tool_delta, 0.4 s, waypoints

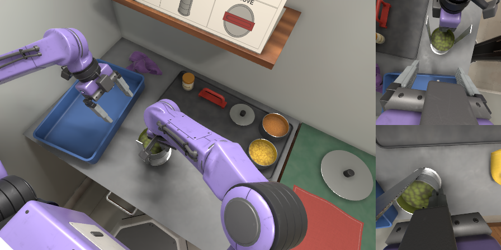R -44 699 270, 0 100 1, 92 0 -39, 3. L -188 575 352, 38 90 -20, -47 0 -88, 94. Base. Camera 798, 4 89 45, 100 -4 0

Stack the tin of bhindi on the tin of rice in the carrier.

R500500504500500500497 L500500500500499499501 B500500500
